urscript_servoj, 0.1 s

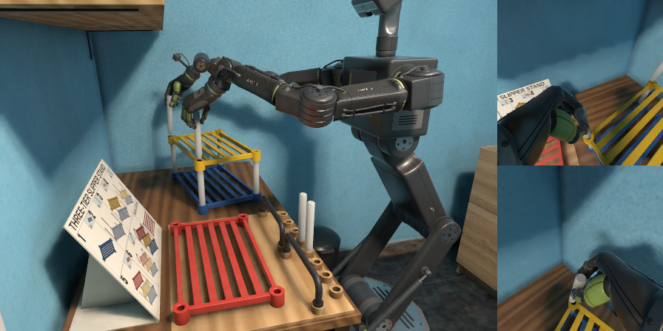R joints 78 37 -39 47 30 -71 70, 720 -479 348, 43 22 -88, 45 -90 0, 15, tips 15 29 124, 21 58 125, 4 59 126, -12 53 122, -28 54 110. L joints 84 4 -66 62 58 -64 61, 643 -103 344, -2 -46 -89, -100 6 -1, 15, tips 15 -29 124, 21 -59 126, 4 -59 126, -13 -53 122, -28 -55 109. Torso joints 461. Base. Camera 739 1049 591, -22 -92 -34, -97 24 -2
servoj([1.3528, 0.6503, -0.6860, 0.8169, 0.5243, -1.2373, 1.2220]) # right
rq_move(215) # right
set_thumb([0.015, 0.029, 0.124]) # right
set_index([0.021, 0.058, 0.125]) # right
set_middle([0.004, 0.059, 0.126]) # right
set_ring([-0.012, 0.053, 0.122]) # right
set_little([-0.028, 0.054, 0.110]) # right
servoj([1.4616, 0.0741, -1.1586, 1.0797, 1.0094, -1.1189, 1.0572]) # left
rq_move(215) # left
set_thumb([0.015, -0.029, 0.124]) # left
set_index([0.021, -0.059, 0.126]) # left
set_middle([0.004, -0.059, 0.126]) # left
set_ring([-0.013, -0.053, 0.122]) # left
set_little([-0.028, -0.055, 0.109]) # left
set_torso([0.461])
set_base([0.000, 0.000, 0.0000])

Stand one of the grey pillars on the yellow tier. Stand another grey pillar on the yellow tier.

servoj([1.3785, 0.6287, -0.6997, 0.7716, 0.5146, -1.2479, 1.1989]) # right
rq_move(255) # right
set_thumb([0.015, 0.041, 0.122]) # right
set_index([0.021, 0.052, 0.123]) # right
set_middle([0.004, 0.054, 0.124]) # right
servoj([1.4572, 0.0706, -1.1643, 1.0823, 0.9991, -1.1145, 1.0626]) # left
rq_move(255) # left
set_thumb([0.015, -0.039, 0.121]) # left
set_index([0.020, -0.052, 0.123]) # left
set_middle([0.004, -0.054, 0.124]) # left
set_base([0.000, 0.000, -0.0001])
